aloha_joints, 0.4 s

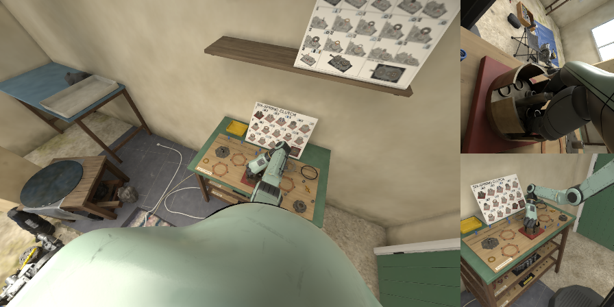R joints 2 32 48 36 -106 -154, 560 103 53, 18 33 -93, -85 52 3, 3, tips 20 41 149, 21 73 149, 8 53 81, -13 50 73. Torso joints 770. Base. Camera 53 20 926, 53 25 -81, 43 -90 0
[0.028, 0.566, 0.841, 0.632, -1.857, -2.694, 0.03, 0.020, 0.041, 0.149, 0.021, 0.073, 0.149, 0.008, 0.053, 0.081, -0.013, 0.050, 0.073, 0.770, 0.000, 0.000, 0.000]

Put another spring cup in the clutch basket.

[0.028, 0.576, 0.824, 0.630, -1.850, -2.700, 0.00, 0.021, 0.043, 0.147, 0.021, 0.070, 0.149, 0.008, 0.053, 0.081, -0.013, 0.050, 0.072, 0.770, 0.000, 0.000, 0.000]
